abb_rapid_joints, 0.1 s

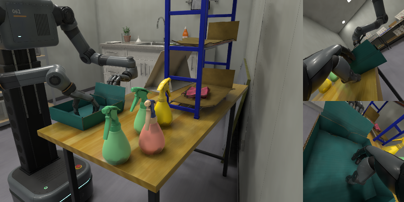R joints 10 22 -40 105 33 -62 -16, 472 -14 18, -1 0 -100, 50 87 0, 54, tips 17 11 123, 27 84 124, 6 79 124, -16 81 121. L joints -4 29 4 92 112 -83 -89, 437 205 69, 14 -69 -71, -14 69 -71, 51, tips 16 -12 124, 27 -81 124, 6 -80 125, -16 -82 121. Torso joints 680. Base. Camera 1250 -614 413, -53 78 -34, 83 56 -1
T_ROB_R: MoveAbsJ [10.2,21.7,-40.4,104.8,32.9,-61.7,-15.6], vmax, fine, tool0;
T_ROB_R: g_MoveTo 54.2;
T_ROB_R: Set_thumb [16.8,10.8,123.4];
T_ROB_R: Set_index [27.0,84.2,124.4];
T_ROB_R: Set_middle [5.6,78.7,123.8];
T_ROB_R: Set_ring [-15.6,80.9,121.0];
T_ROB_L: MoveAbsJ [-4.4,29.4,4.2,92.0,111.5,-82.6,-89.0], vmax, fine, tool0;
T_ROB_L: g_MoveTo 51.3;
T_ROB_L: Set_thumb [16.4,-12.4,123.8];
T_ROB_L: Set_index [26.6,-80.6,124.5];
T_ROB_L: Set_middle [5.6,-79.9,124.6];
T_ROB_L: Set_ring [-15.7,-81.5,121.1];
Set_torso [680.1];
Set_base [0.0,0.0,0.0];

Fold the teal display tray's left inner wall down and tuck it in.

T_ROB_R: MoveAbsJ [9.8,21.7,-40.7,102.6,33.3,-59.8,-17.0], vmax, fine, tool0;
T_ROB_R: g_MoveTo 39.0;
T_ROB_R: Set_thumb [16.7,19.6,122.6];
T_ROB_R: Set_index [27.0,79.3,124.6];
T_ROB_R: Set_middle [5.6,79.5,123.9];
T_ROB_R: Set_ring [-15.9,80.8,121.0];
T_ROB_L: MoveAbsJ [-4.9,28.8,1.4,96.9,110.1,-78.4,-85.8], vmax, fine, tool0;
T_ROB_L: g_MoveTo 51.8;
T_ROB_L: Set_thumb [16.4,-13.0,123.8];
T_ROB_L: Set_index [26.9,-80.2,125.1];
T_ROB_L: Set_middle [5.6,-81.3,124.1];
T_ROB_L: Set_ring [-16.0,-81.6,121.1];
Set_torso [678.6];
